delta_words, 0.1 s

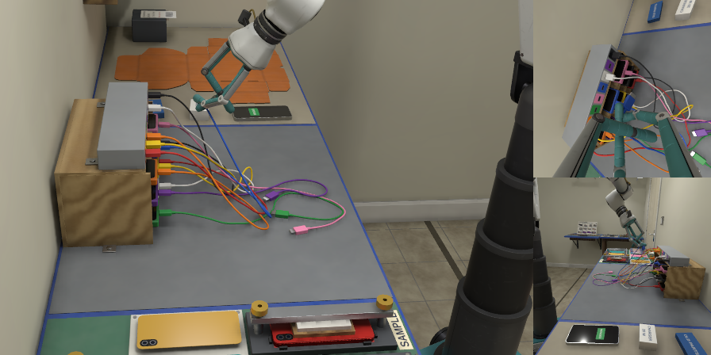R -105 539 1192, -60 78 15, 78 62 -10, 41, tips 0 53 154, -15 5 187, 6 -10 186. Base. Camera 1596, 3 50 86, 100 -5 0

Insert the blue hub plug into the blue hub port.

R right 22 up 12 near 31 tipnear 1 ccw 3 tipright 1 open 7i490495494m504502499 B500500500
